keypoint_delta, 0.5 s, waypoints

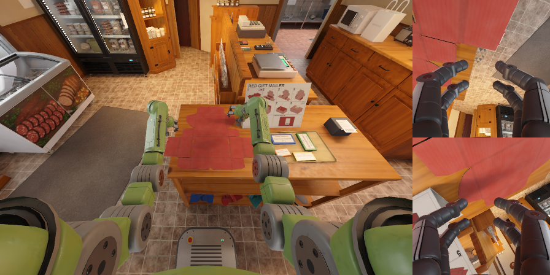R 180 607 659, -23 78 59, -89 -41 20, 40, tips 18 -28 147, 18 28 147, -18 28 147, -18 -28 147. L -231 650 582, -3 93 37, -98 5 -21, 40, tips 18 28 147, 18 -28 147, -18 -28 147, -18 28 147. Base. Head 0 52. Camera 1604, 0 79 62, 100 0 0

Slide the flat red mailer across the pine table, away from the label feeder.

R572529469558511462554559440t500500499i500500500m500500500r500500500 L510501526509497517512502490i500500499m500500499r500500499 B500500500
